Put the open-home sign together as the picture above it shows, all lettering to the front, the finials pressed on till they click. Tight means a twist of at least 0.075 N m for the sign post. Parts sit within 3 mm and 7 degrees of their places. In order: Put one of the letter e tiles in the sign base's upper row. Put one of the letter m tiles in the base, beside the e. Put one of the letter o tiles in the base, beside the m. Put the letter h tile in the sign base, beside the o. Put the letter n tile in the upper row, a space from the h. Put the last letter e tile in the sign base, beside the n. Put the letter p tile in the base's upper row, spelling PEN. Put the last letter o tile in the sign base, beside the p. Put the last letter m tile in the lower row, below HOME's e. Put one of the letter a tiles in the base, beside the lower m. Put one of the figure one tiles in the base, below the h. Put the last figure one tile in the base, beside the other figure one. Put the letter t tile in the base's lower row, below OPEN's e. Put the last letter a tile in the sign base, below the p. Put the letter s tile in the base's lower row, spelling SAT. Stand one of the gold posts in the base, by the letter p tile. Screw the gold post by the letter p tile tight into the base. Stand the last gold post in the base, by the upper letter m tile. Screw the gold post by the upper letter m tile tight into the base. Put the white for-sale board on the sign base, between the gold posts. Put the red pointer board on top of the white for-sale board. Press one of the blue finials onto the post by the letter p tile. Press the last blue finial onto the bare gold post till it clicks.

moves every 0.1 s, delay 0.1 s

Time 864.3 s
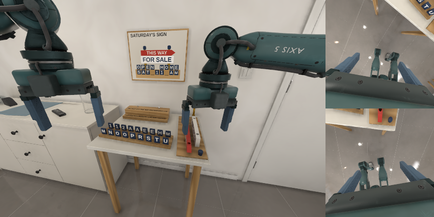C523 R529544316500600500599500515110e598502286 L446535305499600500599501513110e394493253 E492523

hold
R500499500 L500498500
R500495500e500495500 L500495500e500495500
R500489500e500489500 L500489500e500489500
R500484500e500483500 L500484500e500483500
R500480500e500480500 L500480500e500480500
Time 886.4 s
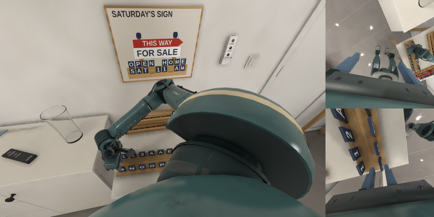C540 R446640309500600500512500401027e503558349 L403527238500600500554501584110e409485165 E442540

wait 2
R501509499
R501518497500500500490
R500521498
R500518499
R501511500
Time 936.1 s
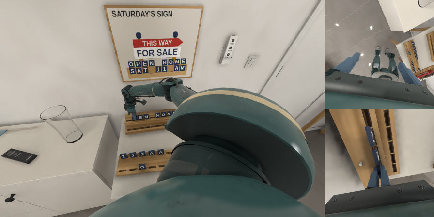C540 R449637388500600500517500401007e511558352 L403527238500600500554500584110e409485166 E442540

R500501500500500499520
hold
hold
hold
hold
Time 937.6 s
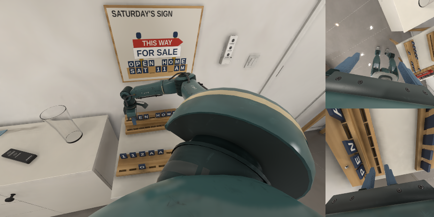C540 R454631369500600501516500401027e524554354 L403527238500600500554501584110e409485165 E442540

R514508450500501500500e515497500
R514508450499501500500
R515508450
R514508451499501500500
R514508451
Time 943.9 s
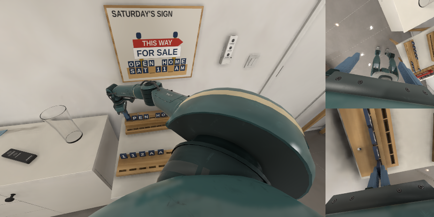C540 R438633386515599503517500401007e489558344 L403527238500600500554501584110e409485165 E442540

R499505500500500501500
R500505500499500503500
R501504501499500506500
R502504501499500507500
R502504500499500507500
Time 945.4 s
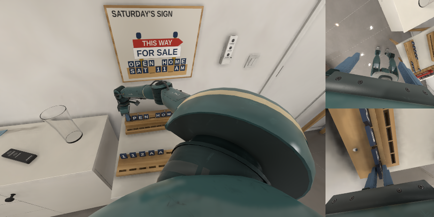C540 R438637386500600500517500401021e500560348 L403527238500600500554501584110e409485165 E442540

R500496500
R500486500
R504479498
R514482494
R526490489500501500500
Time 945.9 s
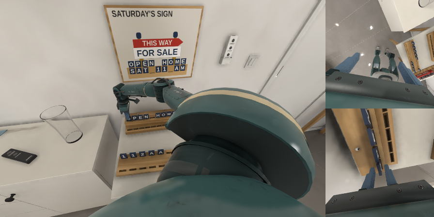C540 R439632385500600500517500401027e503557350 L403527238500600500554501584110e409485165 E442540

R538498484
R546503479
R549505478
R549506478499501500500
R549506478
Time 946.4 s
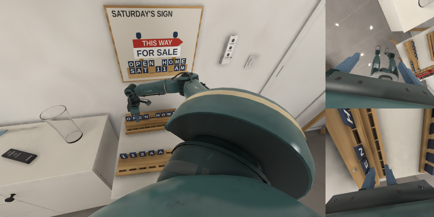C540 R457630377500600501516501401027e529553354 L403527238500600500554500584110e409485165 E442540

R549506478
R549506478499501499500
R549506478
R549505478
R549505478
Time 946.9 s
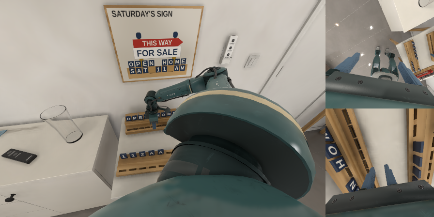C540 R487633364500600500514500401027e554546350 L403527238500600500554500584110e409485165 E442540

R548505478500501500500
R548505478
R549505478499501500500
R549505478e525477480
R548505479e523480479
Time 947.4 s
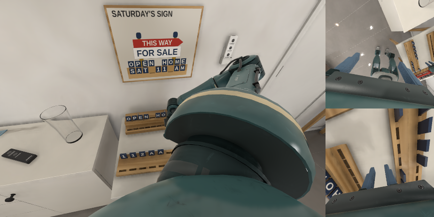C540 R514636352500600500513500401027e571533340 L403527238500600500554500584110e409485165 E442540

R547505479
R548505478500501500500
R545504480
R535503485
R523502490
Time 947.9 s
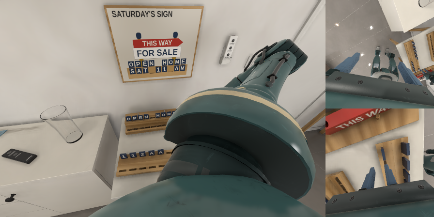C540 R541639341500600501512501401027e581521330 L403527238500600500554501584110e409485165 E442540

R510501495
hold
hold
hold
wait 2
R500510501
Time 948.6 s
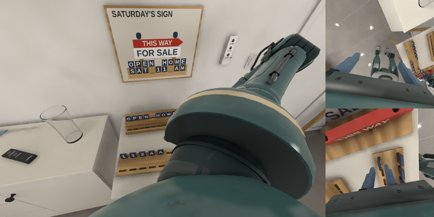C540 R547640338500600500512500401027e582519328 L403527238500600500554501584110e409485165 E442540

R500520501500501500490
R500524500
R500521500
R500512500
hold
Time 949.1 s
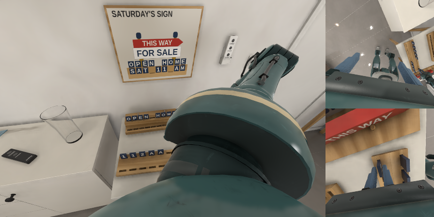C540 R547648338500600500511500401017e579526333 L403527238500600500554501584110e409485165 E442540

R500500500
R500500500500500500483
hold
hold
hold
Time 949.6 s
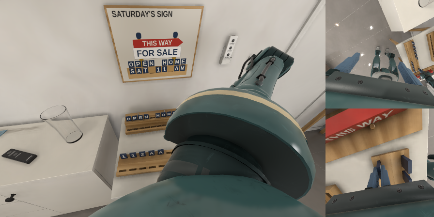C540 R547650338500600500511500401008e578527334 L403527238500600500554501584110e409485165 E442540

R500498500
R500488500
R500476500e510484485
R499465502e513475479
R497460505e510473478
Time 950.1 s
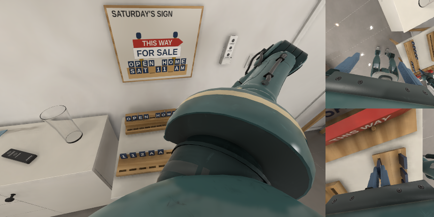C540 R547645338500600500511500401007e581523330 L403527238500600500554501584110e409485165 E442540

R493473512e502486490
R487489521500499499500e496502504
R480499533500498496500e491515517
R476502543500498495500e487523523
R473503546501499495500e483526525
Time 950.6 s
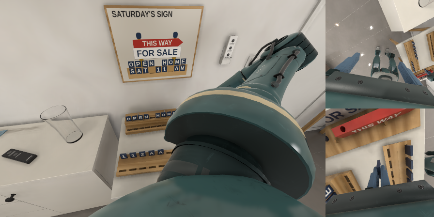C540 R541633348503600500513500401007e582518328 L403527238500600500554501584110e409485165 E442540

R472503547501498495500e480528525
R473502547501498494500e479530523
R474503546502498494500e474528522
R478508543502498496500
R483513539501499497500
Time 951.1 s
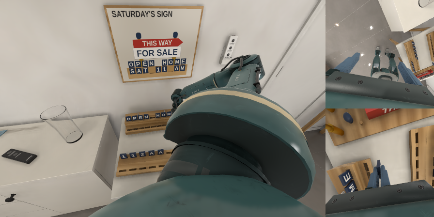C540 R524635376514599502516499401007e570534341 L403527238500600500554501584110e409485165 E442540

R489515532
R495515522
R499511512
R501507503
hold
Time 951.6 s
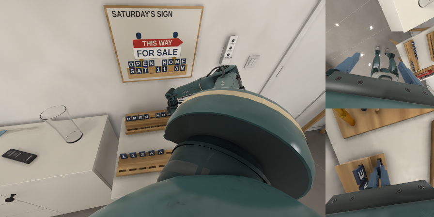C540 R520642388516599502516499401007e559544347 L403527238500600500554501584110e409485165 E442540

hold
hold
R500500500
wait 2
R500501500
R500503500500499500500
R500504499
R500504500
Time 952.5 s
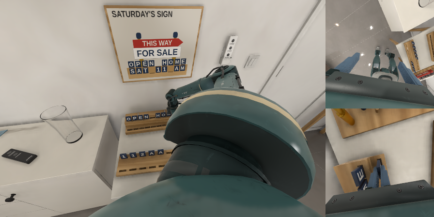C540 R520643388515599502517500401007e559544348 L403527238500600500554501584110e409485165 E442540

R500504500
R499504500
R499504500500500501500
R500504500500500504500
R501504500499500506500
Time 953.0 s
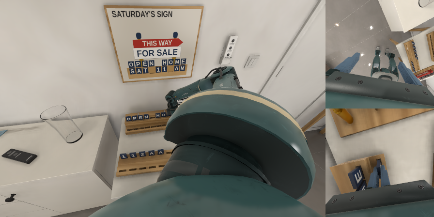C540 R520645388515599502517500402007e558545348 L403527238500600500554501584110e409485165 E442540

R501504500499500507500
R501504500499500506500
R501504500499500506500
R501503501499500506500
hold
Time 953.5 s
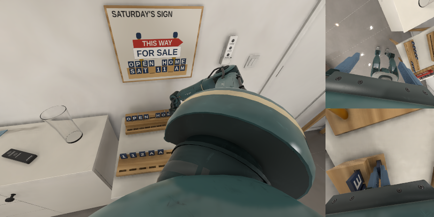C540 R521648388503600500517500402007e561544347 L403527238500600500554501584110e409485165 E442540

hold
R500500500500500500520
hold
hold
R501500500
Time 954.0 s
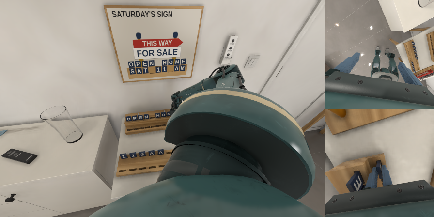C540 R521648388500600500517500402018e561544347 L403527238500600500554501584110e409485165 E442540

R501499500
R500491500
R499480499
R495479490
R490484478500501500500
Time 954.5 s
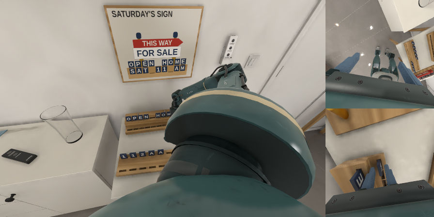C540 R521644388500600500517500402027e563541346 L403527238500600500554501584110e409485165 E442540

R484492466
R479498456500501500500
R477502451500502500500
R477502450
R477502450499501500500
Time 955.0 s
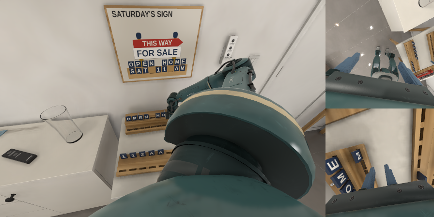C540 R512639368500600501515501401027e566537344 L403527238500600500554501584110e409485165 E442540

R477502450499502500500
R477502450
R477501451500501500500
R481501459500501500500
R486501470
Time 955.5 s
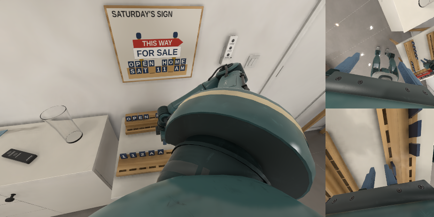C540 R500640343500600500513500401027e562543346 L403527238500600500554501584110e409485165 E442540

R492501483500501500500
hold
R499500499
hold
hold
hold
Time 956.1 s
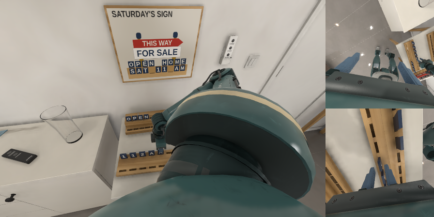C540 R495640332500600500512500401027e558547348 L403527238500600500554501584110e409485165 E442540

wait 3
R500509500
R500518500499500500490e492506503
R500522499
R499519500
R501512499
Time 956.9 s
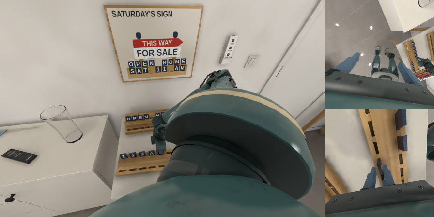C540 R495646332500600500512500401017e556549349 L403527238500600500554501584110e409485165 E442540

R501504500
hold
R500500500500500500483
hold
hold
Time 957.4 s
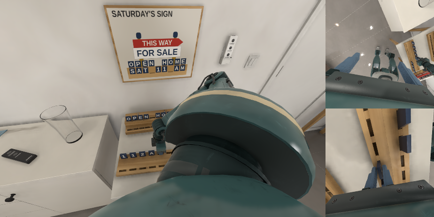C540 R495650332500600500512500401012e555551349 L403527238500600500554501584110e409485165 E442540

hold
R500498500
R500489500
R500478501
R501469503
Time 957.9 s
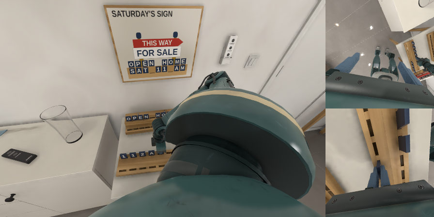C540 R495648331500600500512500401007e555550348 L403527238500600500554501584110e409485165 E442540

R502466506
R505478515
R508493524500500499500
R512501536501499497500
R515504545501498495500
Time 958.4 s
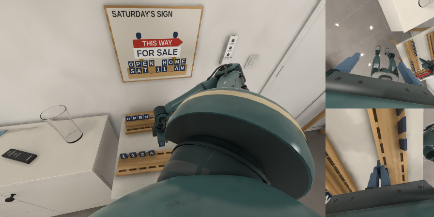C540 R497635338501600500512500401007e562542346 L403527238500600500554501584110e409485166 E442540

R518506548501498495500
R518506548501499495500
R518506549501499495500
R517506548501498495500
R514506546501498495500
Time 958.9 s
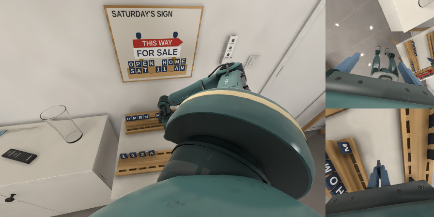C540 R506638364510600501515500401007e562541346 L403527238500600500554501584110e409485165 E442540

R509506543501498496500
R503505536
R499504526501500499500
R499504513
R499504504
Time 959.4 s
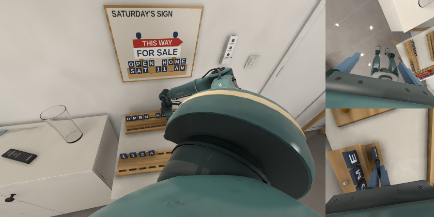C540 R510641385516599502517499401007e556547349 L403527238500600500554501584110e409485165 E442540

R500503500
hold
hold
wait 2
R500501500
R501503499
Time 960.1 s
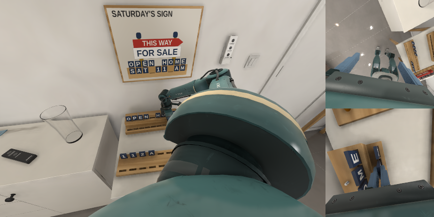C540 R510642386516599502517500401007e555548349 L403527238500600500554501584110e409485165 E442540

R501504499
R500504499
R499504500
R499504500
R499504500500500502500
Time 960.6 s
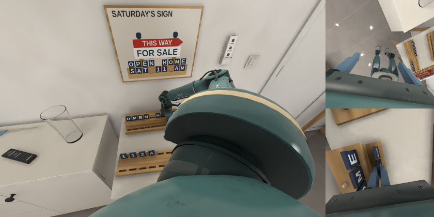C540 R510645386516599502517500401007e554549349 L403527238500600500554501584110e409485165 E442540

R500504500500500504500
R501504500499500506500
R501504500498500507500
R501504500499500507500
R501504500499500507500
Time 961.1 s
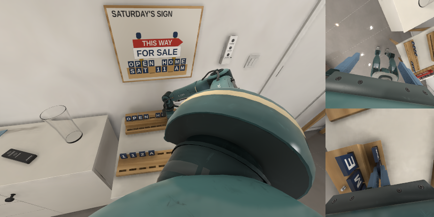C540 R511647386508600501517500401007e556548349 L403527238500600500554501584110e409485165 E442540

R501503500499500505500
hold
R500500500500500501500
R500500500
hold
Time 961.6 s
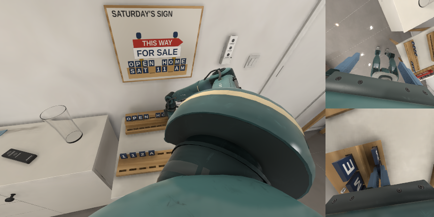C540 R511648386500600500517500401007e558547348 L403527238500600500554501584110e409485165 E442540

R500500500500500500520
hold
hold
hold
hold
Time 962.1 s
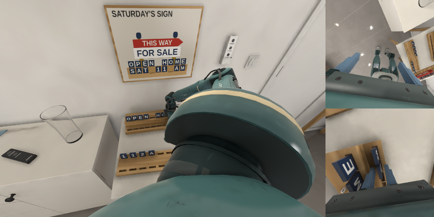C540 R511648386500600500517500401027e558547348 L403527238500600500554501584110e409485165 E442540

hold
R500496500
R500486500
R497480497
R490481490
R482486481500501500500
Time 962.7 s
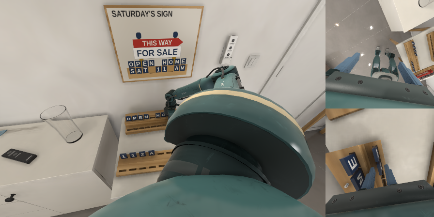C540 R511643385500600500517500401027e560544347 L403527238500600500554501584110e409485165 E442540

R473494471
R467499465500501500500
R464501462
R464501462500501500500
R465501462e482512506
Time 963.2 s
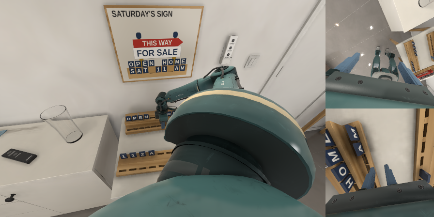C540 R496639369500600500516500401027e558545348 L403527238500600500554501584110e409485165 E442540

R465501462499501500500e477511507
R464501462e476514506
R464502461500501500500
R465502461
R465501463500501500500
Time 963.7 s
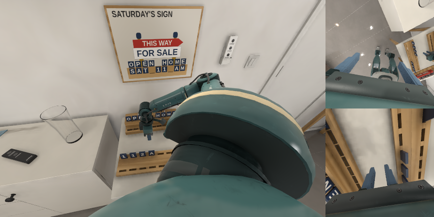C540 R476640348500600500514500401027e545554351 L403527238500600500554501584110e409485165 E442540

R465500462
R468501465500501501500
R475501473500501501500
R483500483
R492500492
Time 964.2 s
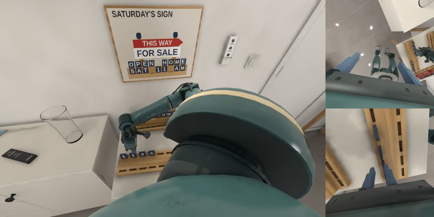C540 R459640329500600500512500401027e528564351 L403527238500600500554501584110e409485165 E442540

hold
hold
hold
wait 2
R500509500
R499518500500500500490
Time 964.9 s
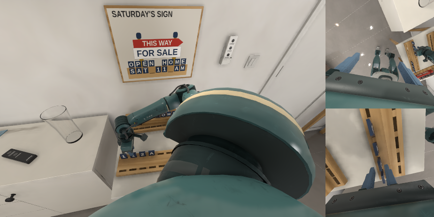C540 R457640327500600500512500401027e526565351 L403527238500600500554501584110e409485165 E442540

R499521500e494506498
R500519500
R500511500500500500500
R501504500
hold
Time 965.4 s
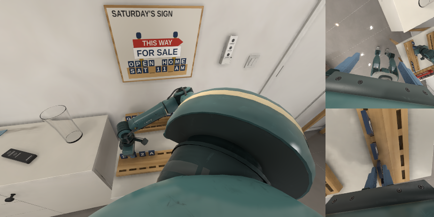C540 R456649327500600500512500401017e524568349 L403527238500600500554501584110e409485165 E442540

R500500500500500500483
hold
hold
hold
R500498500
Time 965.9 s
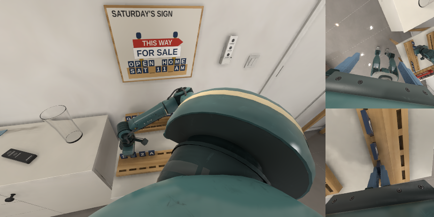C540 R456649327500600500512500401007e524568349 L403527238500600500554501584110e409485165 E442540

R500488500
R500476500
R501463501
R502457504
R508468512
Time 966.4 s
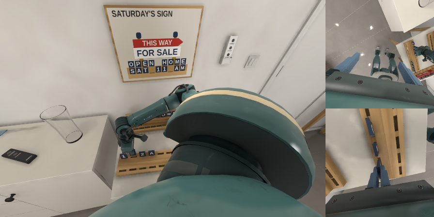C540 R457639327500600500512500401007e526564351 L403527238500600500554501584110e409485165 E442540

R515484520500500499500
R523495532500499497500
R529500540500499496500
R533501544500499495500
R533501545501499495500
